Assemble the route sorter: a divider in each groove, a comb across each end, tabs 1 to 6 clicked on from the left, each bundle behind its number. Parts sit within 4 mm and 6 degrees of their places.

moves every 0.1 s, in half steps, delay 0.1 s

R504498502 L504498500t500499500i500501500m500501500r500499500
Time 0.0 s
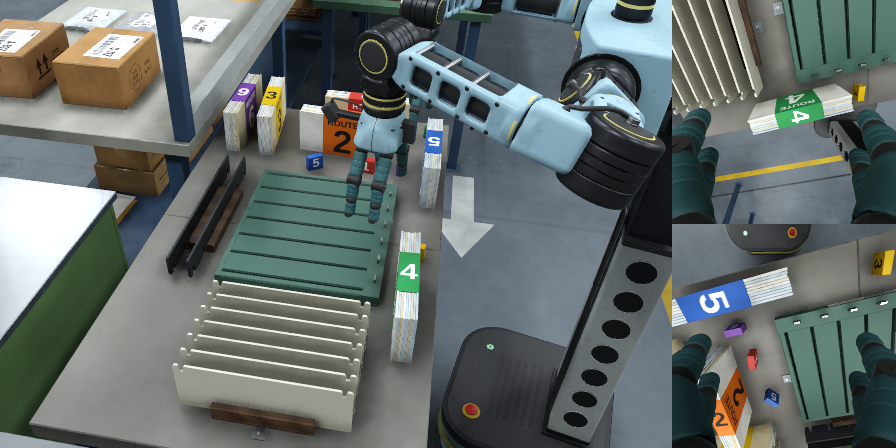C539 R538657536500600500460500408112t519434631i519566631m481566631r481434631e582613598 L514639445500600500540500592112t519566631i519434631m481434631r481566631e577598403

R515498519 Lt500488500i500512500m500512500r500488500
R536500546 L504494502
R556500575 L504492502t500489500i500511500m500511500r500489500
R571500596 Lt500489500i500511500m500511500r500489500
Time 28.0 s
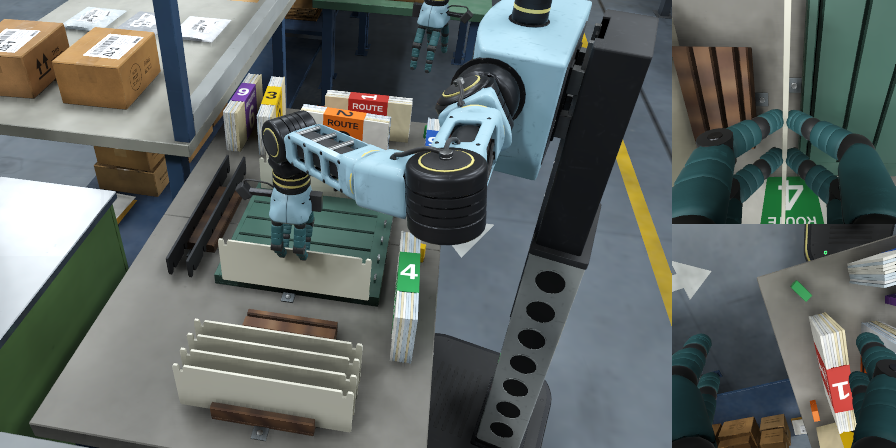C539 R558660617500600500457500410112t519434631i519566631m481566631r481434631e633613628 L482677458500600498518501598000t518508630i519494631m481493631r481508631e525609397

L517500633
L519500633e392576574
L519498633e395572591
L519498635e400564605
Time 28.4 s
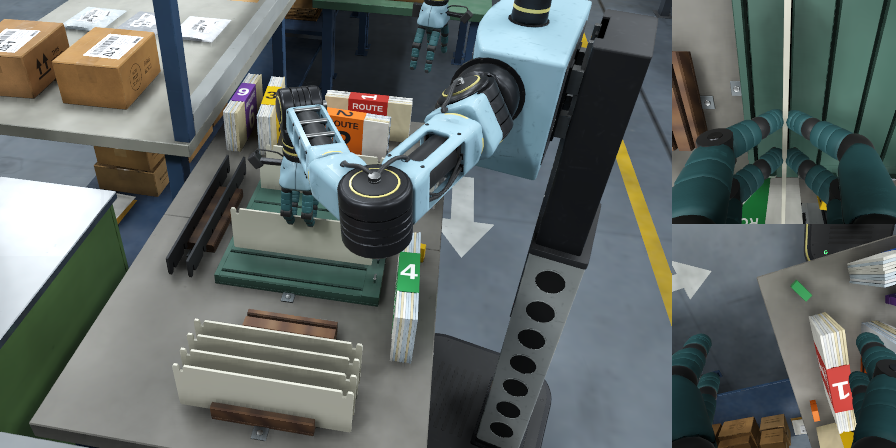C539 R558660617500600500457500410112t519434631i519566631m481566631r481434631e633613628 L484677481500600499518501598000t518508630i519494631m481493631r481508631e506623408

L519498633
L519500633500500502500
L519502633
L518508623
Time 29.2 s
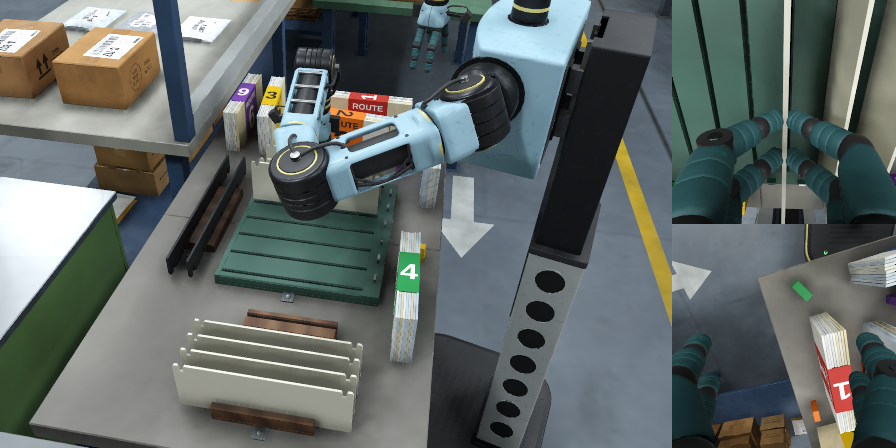C539 R558660617500600500457500410112t519434631i519566631m481566631r481434631e633613627 L489679518500600497517503598000t518508630i519494631m481493631r481508631e487636444

hold
hold
hold
hold
L502504496
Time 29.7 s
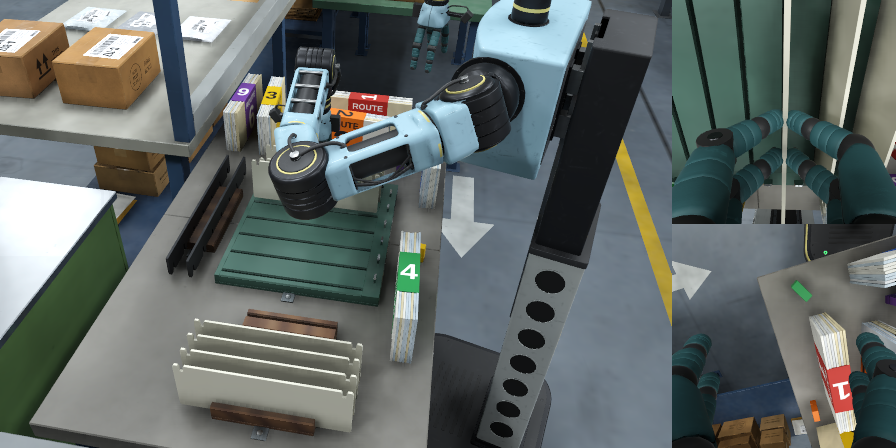C539 R558660617500600500457500410112t519434631i519566631m481566631r481434631e633613627 L489679518500600498518502598000t518508630i519494631m481493631r481508631e487636444

L500510494
L500516494
L500522496
L502530498
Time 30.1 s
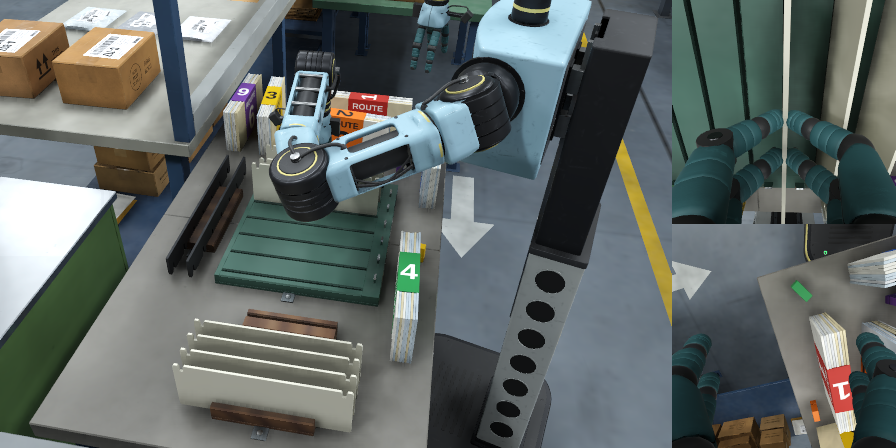C539 R558660617500600500457500410112t519434631i519566631m481566631r481434631e633613627 L489682518500600498518502598000t518508630i519494631m481493631r481508631e487637443

L502532498
L500524498
hold
hold
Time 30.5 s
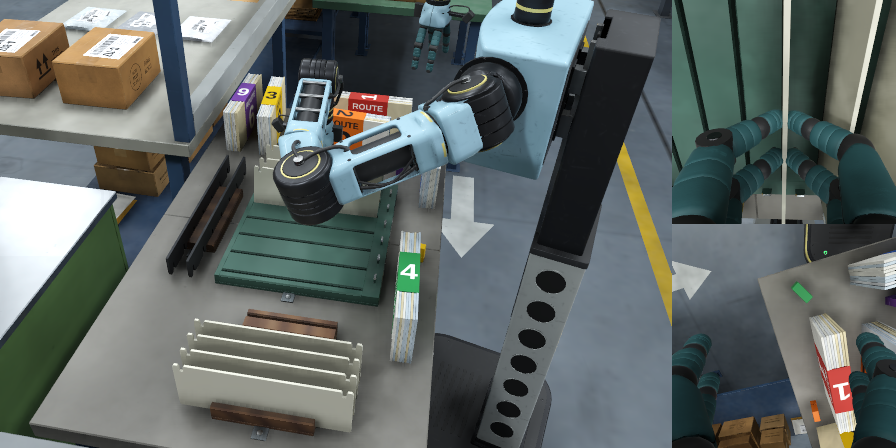C539 R558660617500600500457500410112t519434631i519566631m481566631r481434631e633613628 L489686518499600498518502598000t518508630i519494631m481493631r481508631e488638443

L496504498
hold
hold
Lt500494498i500511495m500511495r500489495
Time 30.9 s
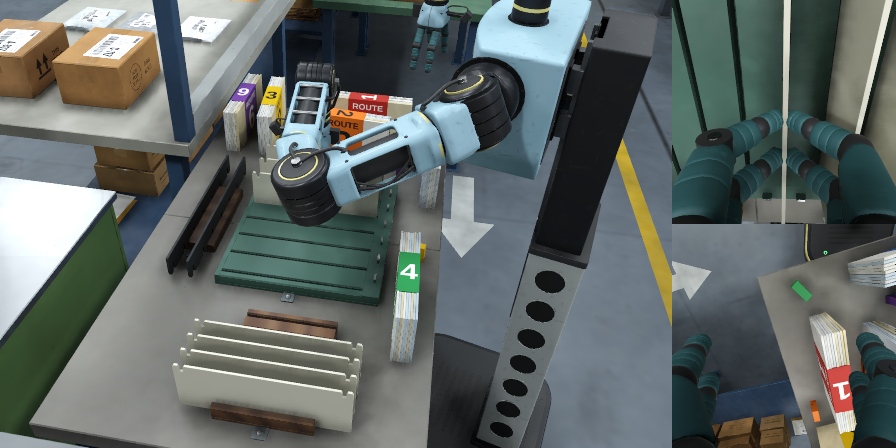C539 R558660617500600500457500410112t519434631i519566631m481566631r481434631e633613627 L489686518500600498518502598000t518508630i519494631m481493631r481508630e488638443

Lt499500500i500499500m500501500r500501500
Lt500502500i500498500m500498500r500502500
Lt500504500i500496500m500496500r500504500
Lt500504500i500496500m500496500r500504500
Lt500503500
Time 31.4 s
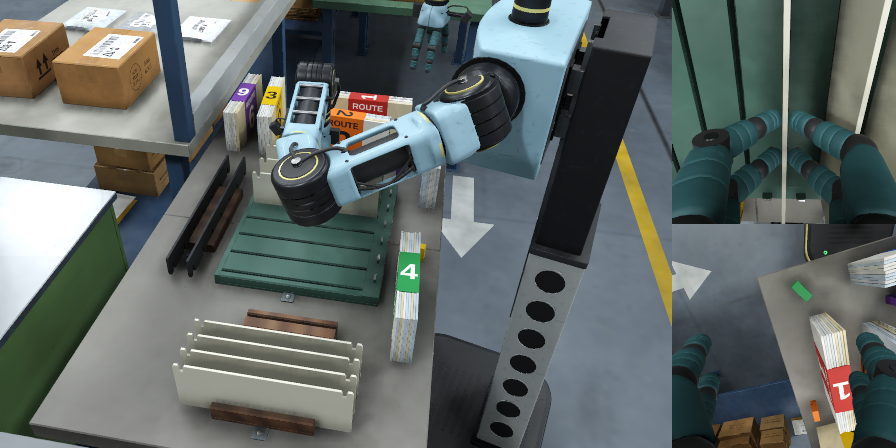C539 R558660617500600500457500410112t519434631i519566631m481566631r481434631e633613627 L489686518500600498518502598005t518512630i519490631m481490631r481511631e488638443

L502500498i500496500m500496500
hold
L502488498t500501501r500501500
L500464498r500501500
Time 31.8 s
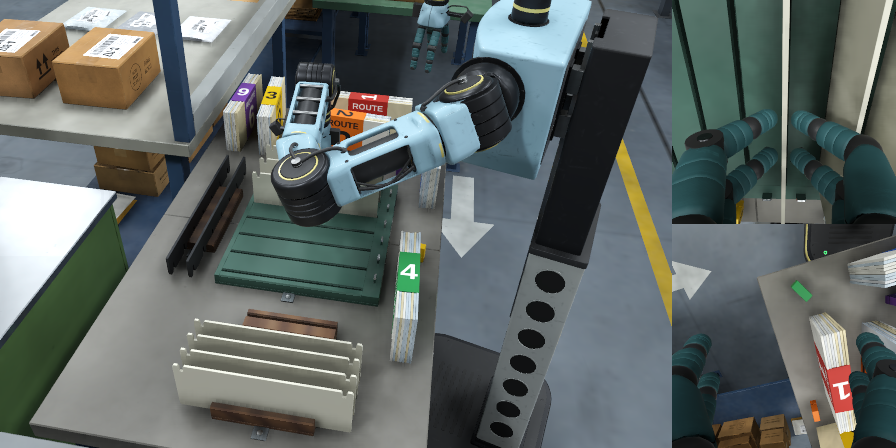C539 R558660617500600500457500410112t519434631i519566631m481566631r481434631e633613627 L489686518500600498518502598011t518513631i519486631m481486631r481513631e488638443

L497454478i500499500m500499500
L495460444
L491476405
L486488377
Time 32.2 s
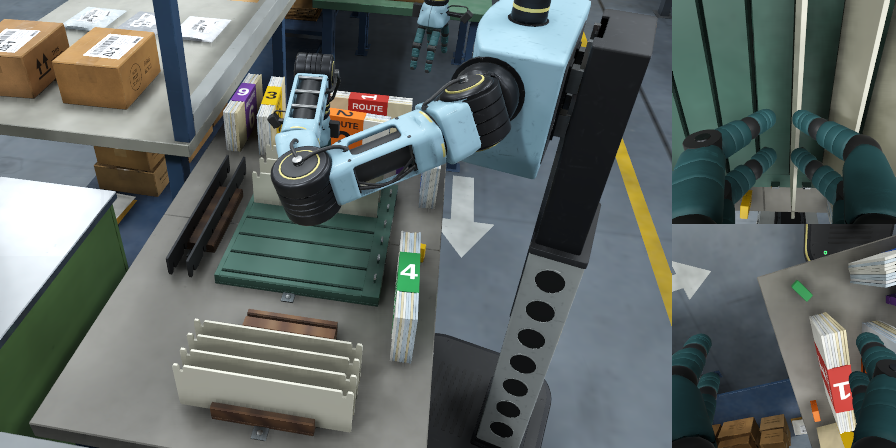C539 R558660617500600500457500410112t519434631i519566631m481566631r481434631e633613627 L488679511499600499518501598012t518514631i519486631m481486631r481514631e489635435

L485494361500500498500
L484498355
L484498355
L484498355
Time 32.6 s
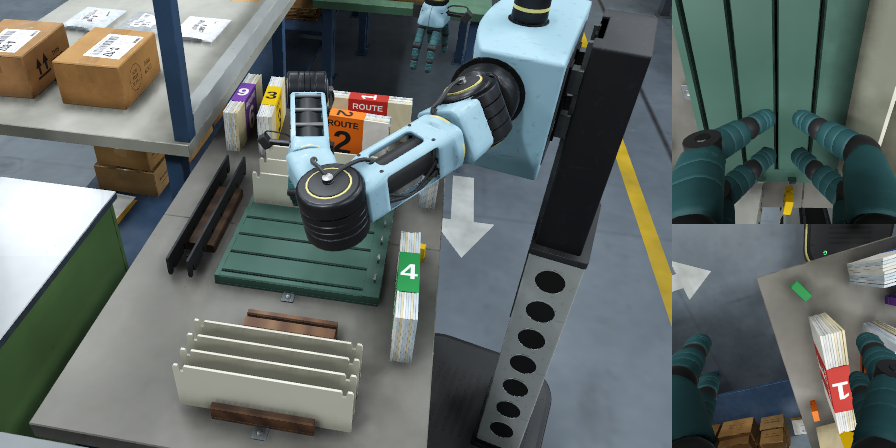C539 R558660617500600500457500410112t519434631i519566631m481566631r481434631e633613627 L485679487500600500518500598012t518514631i519485631m481486631r481514631e502626413

L486500355
L484498355
L484498355500500500500
L486498357e610430456
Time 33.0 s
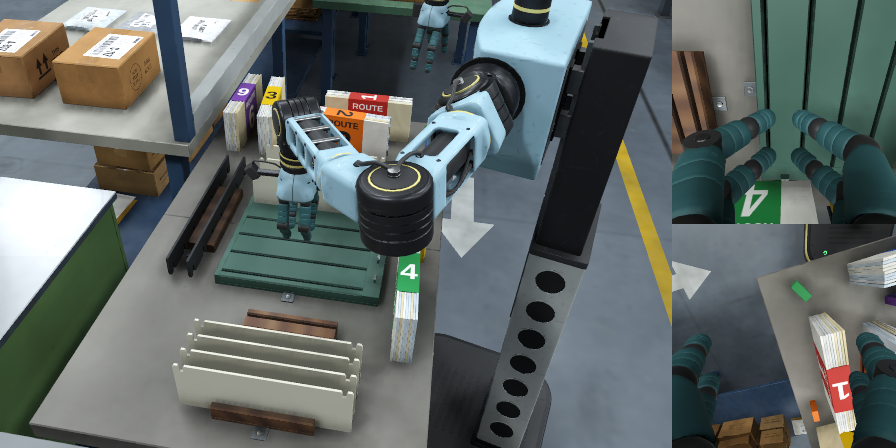C539 R558660617500600500457500410112t519434631i519566631m481566631r481434631e633613627 L482679463500600500518500598012t518514631i519485631m481486631r481514631e521612398

L486498357
L486498357
L484498357
L484498357
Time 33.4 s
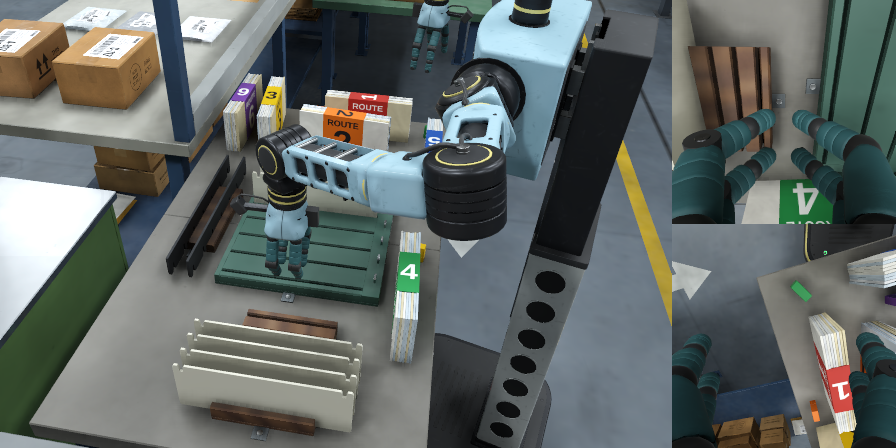C539 R558660617500600500457500410112t519434631i519566631m481566631r481434631e633613628 L479679438500600500518500598012t518514631i519485631m481486631r481514631e537602394

L485500361
L487500369e540486498
L491498397500502500500e528496497
L495498440
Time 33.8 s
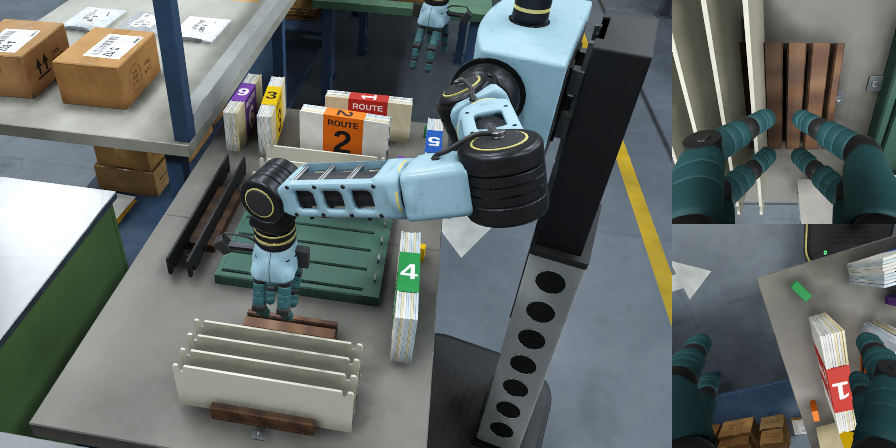C539 R558660617500600500457500410112t519434631i519566631m481566631r481434631e633613628 L476679416500600501518499598012t518514631i519485631m481486631r481514631e545599394

hold
hold
hold
hold
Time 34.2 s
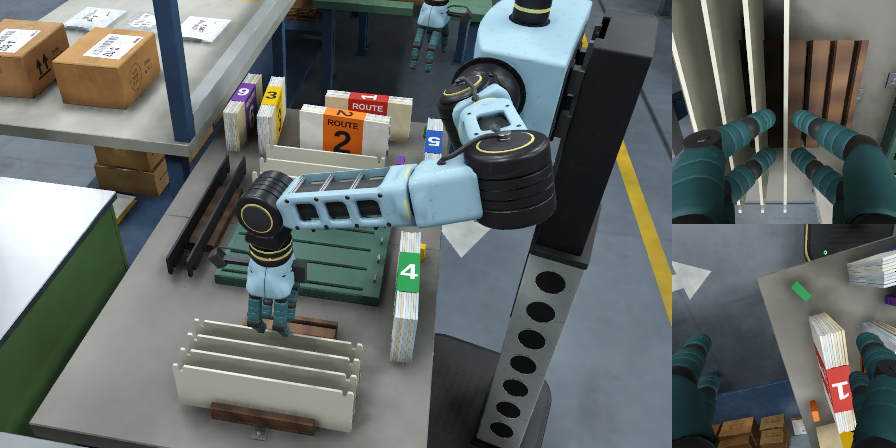C539 R558660617500600500457500410112t519434631i519566631m481566631r481434631e633613628 L476679413501600500519499598012t518514631i519485631m481486631r481514631e546599393

hold
hold
L502514500500498500500
L502528500
L502542500498498502500
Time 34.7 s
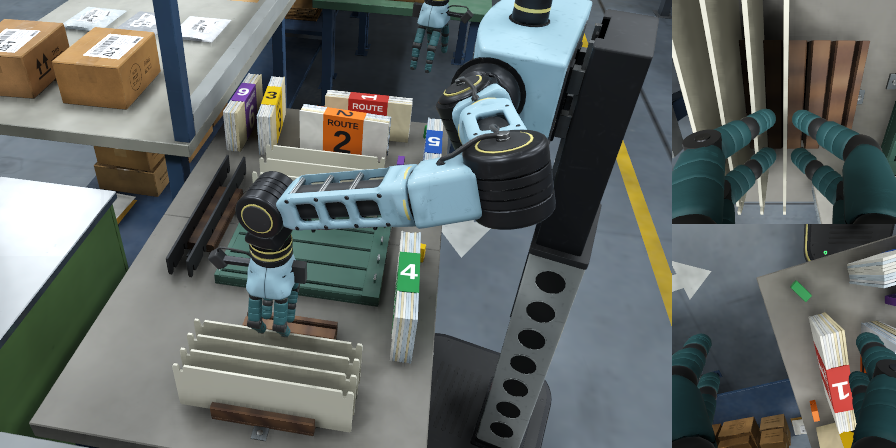C539 R558660617500600500457500410112t519434631i519566631m481566631r481434631e633613628 L476681413501600500518500598012t518514631i519485631m481486631r481514631e545599393

L502544500t501494500i500505500m500505500r500495500
L504536500
L502522500500500500500t500494500i500505500m500505500
L502510500t500494500i500505500m500505500r500495500
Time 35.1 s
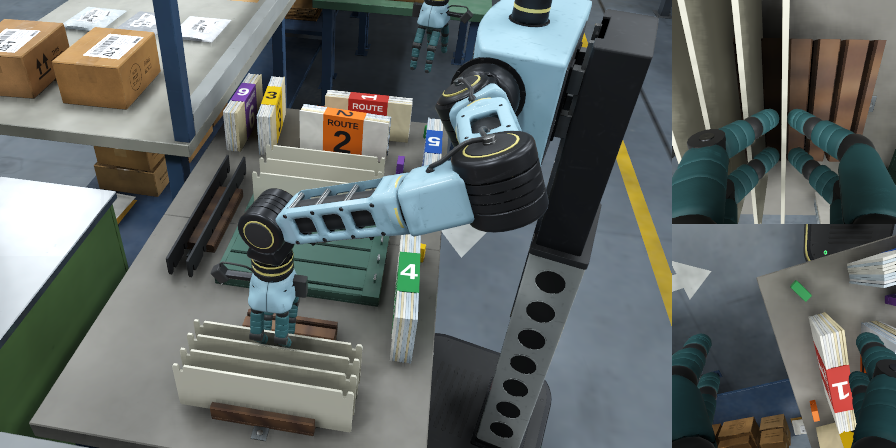C539 R558660617500600500457500410112t519434631i519566631m481566631r481434631e633613628 L476687413500600499517501598003t519509632i519490631m481490631r481510631e543600393

Lt500497500i500505500m500505500r500495500
Lt500499499i500501500m500501500r500495500
L502500500t500495497i500505497m500506497r500496498
L502494500t500489495i500514493m500514493r500488494
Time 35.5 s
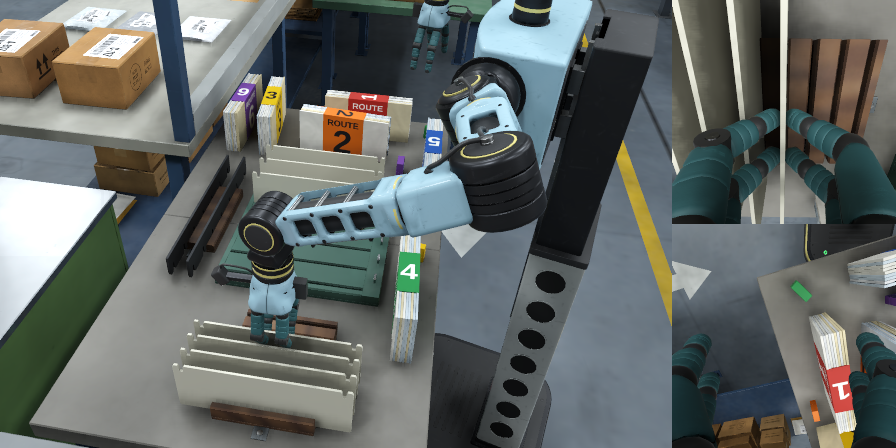C539 R558660617500600500457500410112t519434631i519566631m481566631r481434631e633613628 L476687413500600500518500598001t519508631i519490632m481490632r481508632e543600393

L502486500t500484492i500522488m500522488r500481489
L502468500t500484492i500523488m500523487r500479488
L504454506
L506450534
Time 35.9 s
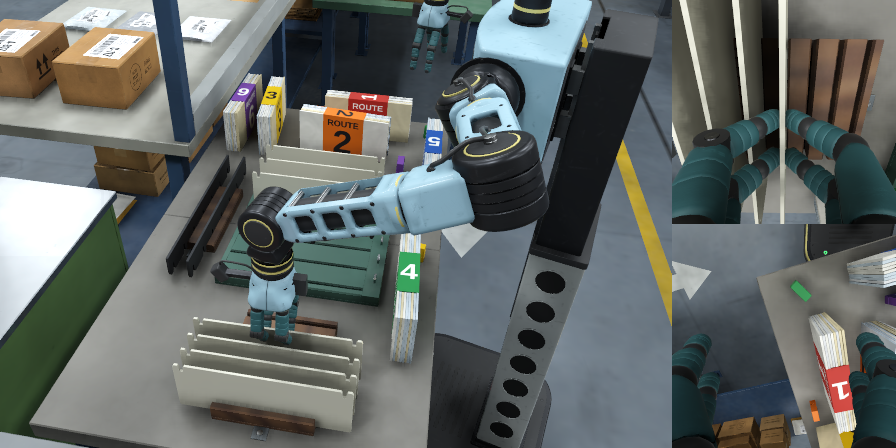C539 R558660617500600500457500410112t519434631i519566631m481566631r481434631e633613628 L476683413500600500518500598000t519506631i519492631m481492631r481506631e544599394

L508456569m500522488
L513470603e482512499
L513482625
L517490637500500500500
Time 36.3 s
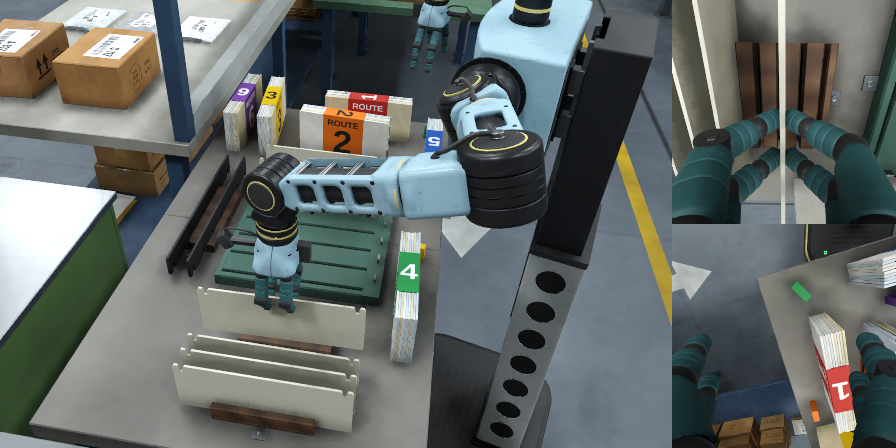C539 R558660617500600500457500410112t519434631i519566631m481566631r481434631e633613628 L478678428500600499517501598000t519506631i519492631m481492631r481507631e542600394

L517496641
L519498641
L519500641
L519500641
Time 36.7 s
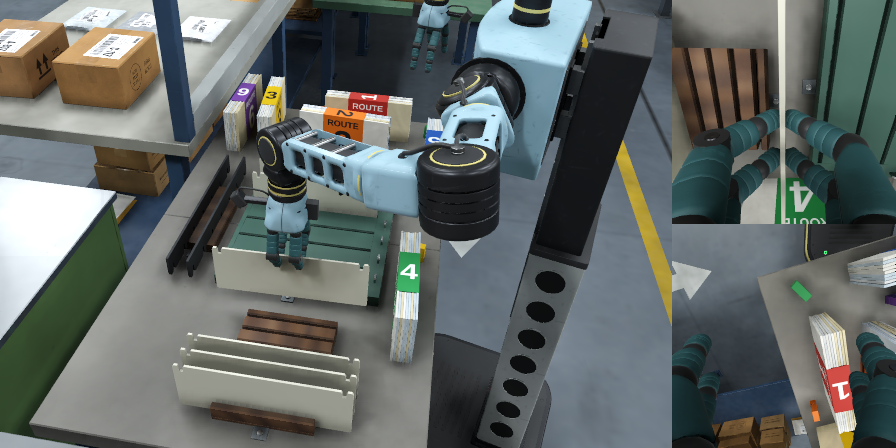C539 R558660617500600500457500410112t519434631i519566631m481566631r481434631e633613628 L480677452500600498518502598000t519506631i519492631m481492631r481507631e528607396

L519500641500500500500
L516498643
L516498643
L519500641e395578599
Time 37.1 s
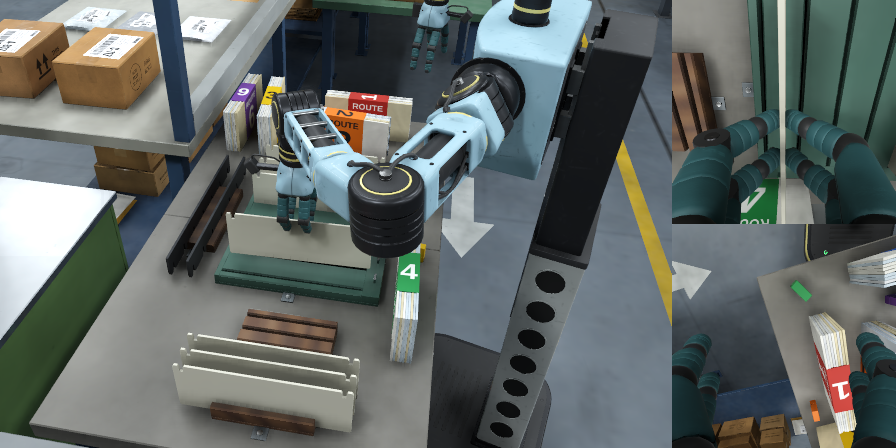C539 R558660617500600500457500410112t519434631i519566631m481566631r481434631e633613628 L483677477500600498517502598000t519506631i519492631m481492631r481507631e508621406

L519502639e404566613
L517506631
L516510615
L512510577
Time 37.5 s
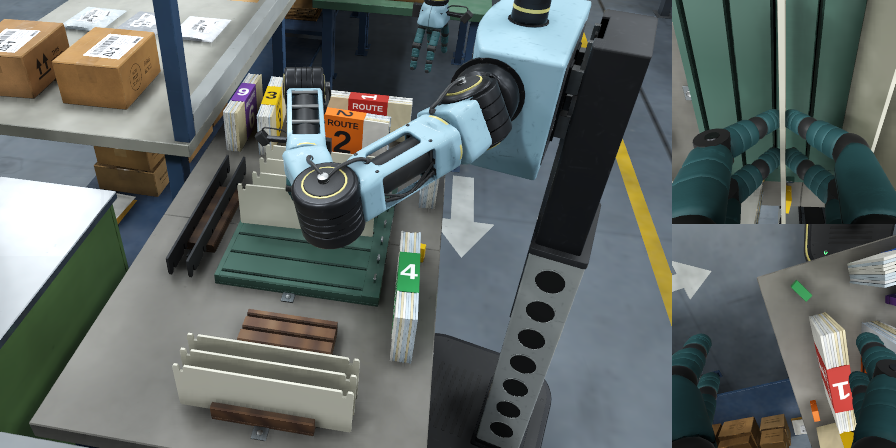C539 R558660617500600500457500410112t519434631i519566631m481566631r481434631e633613627 L485678500500600498517502598000t519506631i519492631m481492631r481507631e494632425

hold
hold
hold
hold
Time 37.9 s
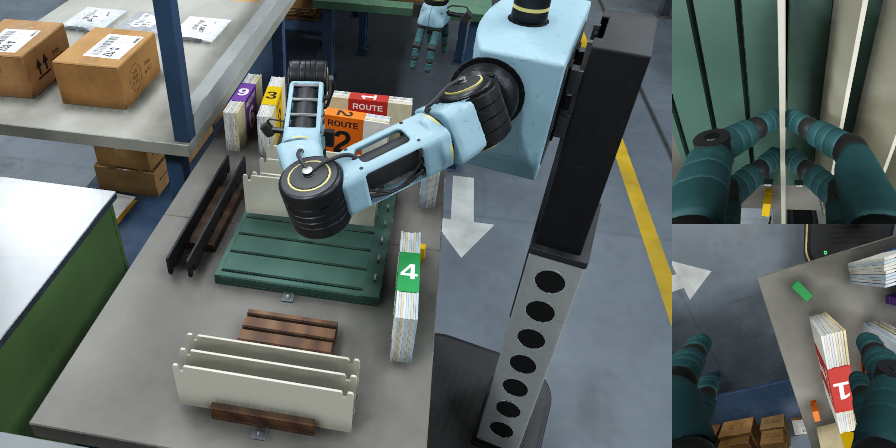C539 R558660617500600500457500410112t519434631i519566631m481566631r481434631e633613627 L486679504500600498517502598000t519506631i519492631m481492631r481507631e492634430

hold
hold
L502510500500502502500
L504520500500504502500
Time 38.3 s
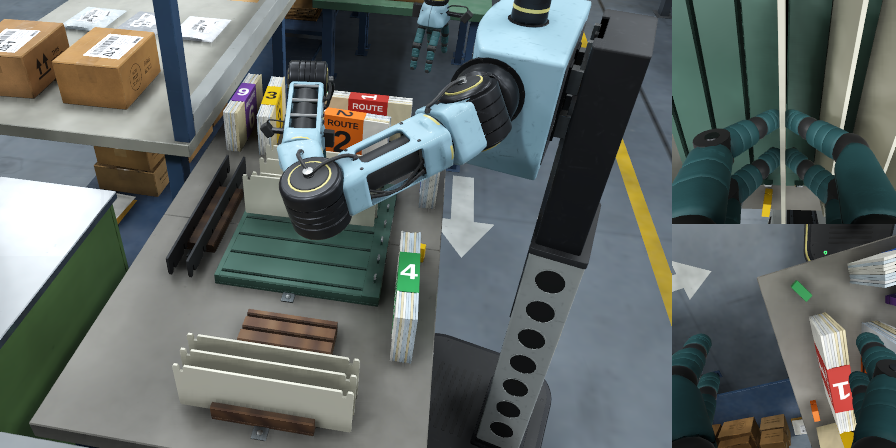C539 R558660617500600500457500410112t519434631i519566631m481566631r481434631e633613627 L486680505500600498518502598000t519506631i519492631m481492631r481507631e492634430

L504526500
L502528498
L500530498
L500532498
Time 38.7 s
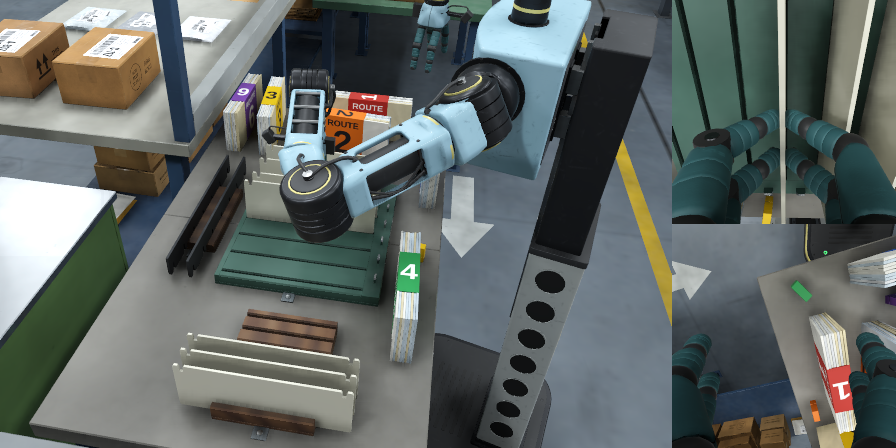C539 R558660617500600500457500410112t519434631i519566631m481566631r481434631e633613627 L486685505499600498519502598000t519506631i519492631m481492631r481507631e492636430

L502524498
hold
hold
Lt500486493i500523487r500479488
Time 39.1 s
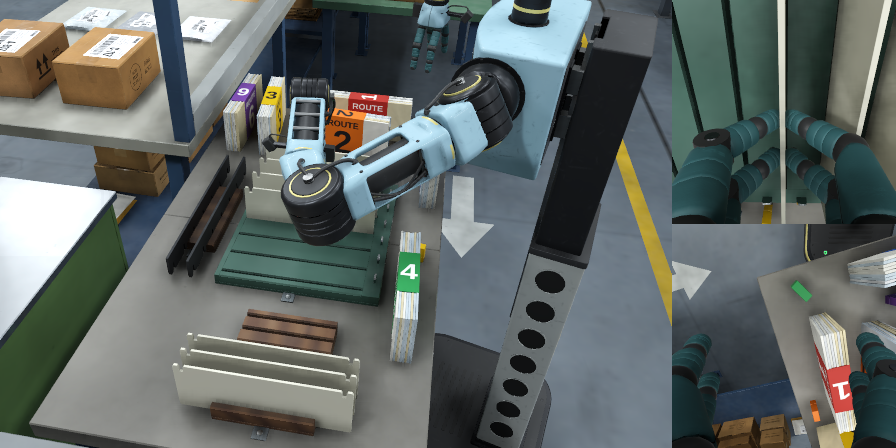C539 R558660617500600500457500410112t519434631i519566631m481566631r481434631e633613627 L486688505499600498519502598000t519506631i519491631m481492631r481507631e493637430

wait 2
L500502498t500493497i500512495m500511495r500489495
Lt500499500i500499500m500499500r500501500
Lt500502500i500498500m500498500r500502500
Lt500504500i500496500m500496500r500504500
Lt500508500i500494500m500494500r500507500
Lt500508500i500494500m500494500r500507500
Lt500505500i500497500m500497500r500504500
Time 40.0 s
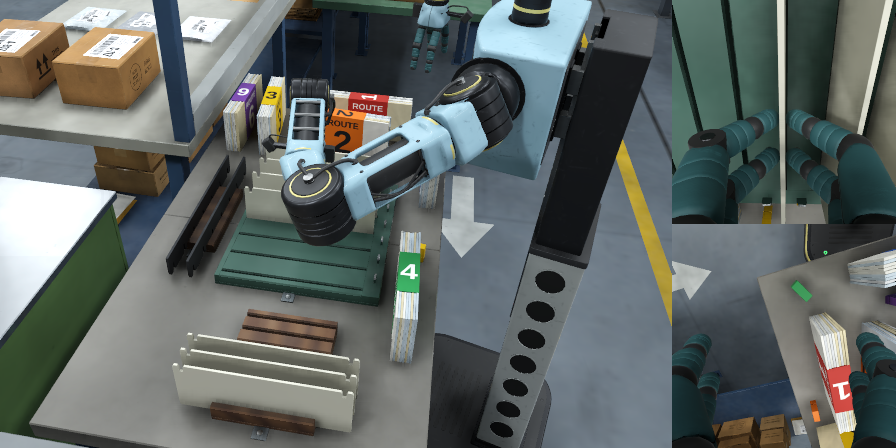C539 R558660617500600500457500410112t519434631i519566631m481566631r481434631e633613628 L486688505499600498519502598009t519512631i519487631m481487631r481512631e493637429

Lt500501500
L502486498i500501500
L502464498
L499450482
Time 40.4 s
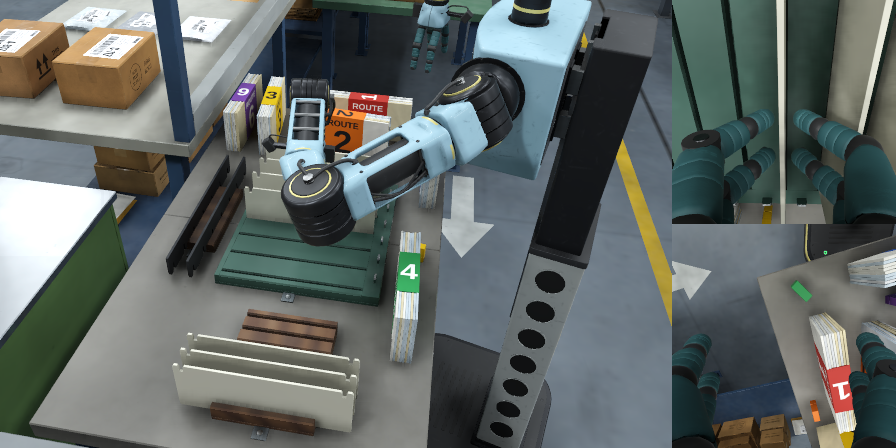C539 R558660617500600500457500410112t519434631i519566631m481566631r481434631e633613627 L486687505499600498519502598013t519515631i519485631m481485631r481514631e492636429

L495452452
L492466415
L488478387
L487488369
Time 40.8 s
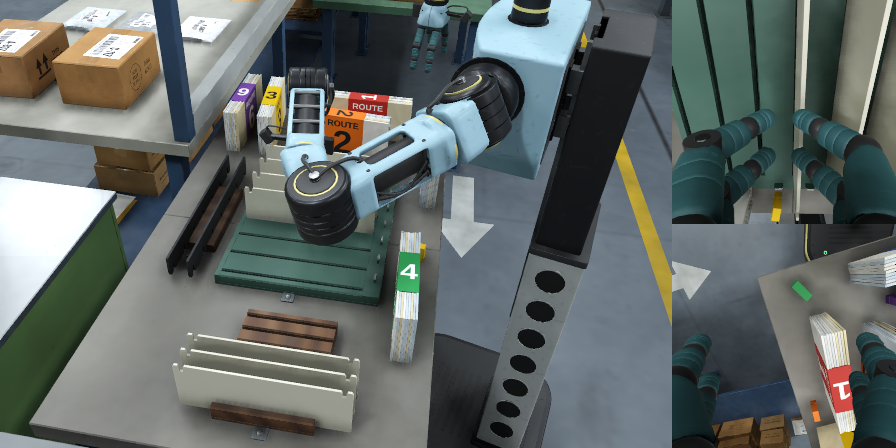C539 R558660617500600500457500410112t519434631i519566631m481566631r481434631e633613627 L485680496499600499519502598013t519514631i519485631m481485631r481514631e498630419

L487494363
L485496363
L487498365
L485498365500498500500
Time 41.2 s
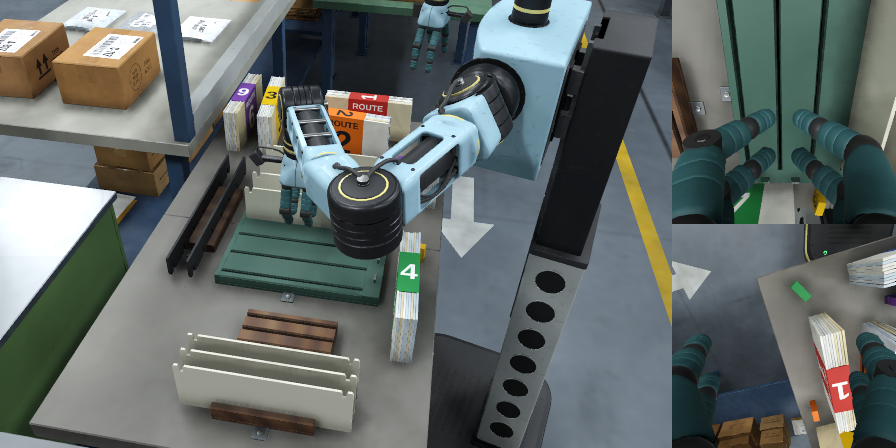C539 R558660617500600500457500410112t519434631i519566631m481566631r481434631e633613627 L482679473499600499519501598013t519514631i519485631m481485631r481514631e514617402

L485498363
L485498363
L485498363e589446479
L487498365500500500500
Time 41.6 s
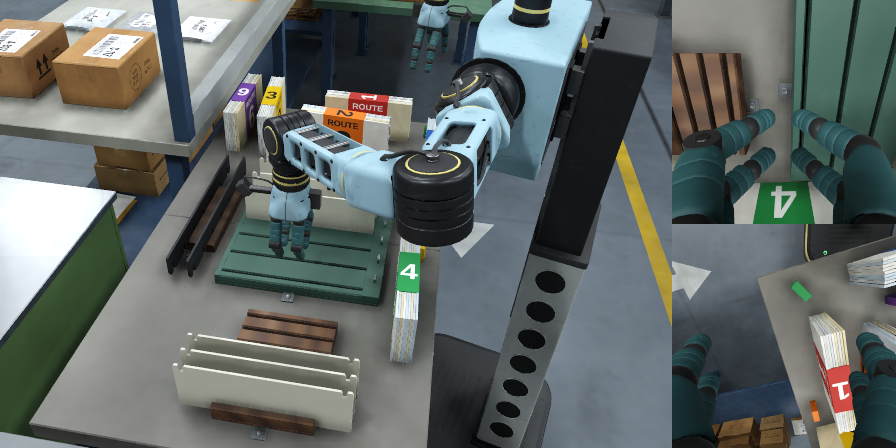C539 R558660617500600500457500410112t519434631i519566631m481566631r481434631e633613628 L480679450499600499519501598013t519514631i519485631m481485631r481514631e532604395

L487498365
L487498363
L485498363
L487498369
